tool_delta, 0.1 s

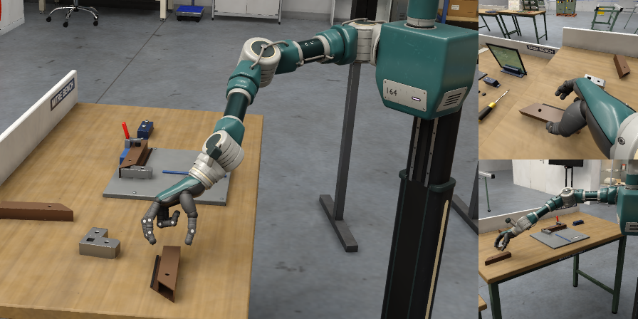R -107 709 1316, 2 82 -58, -100 1 -1, 60, tips 15 10 124, 24 84 125, 6 84 125, -10 40 66, -21 39 59. Base. Camera 793, 2 37 93, 100 -5 0

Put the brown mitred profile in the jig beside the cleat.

R490501512499500500501t500500500i500500500m500501500r500500499l500500500 B500500500
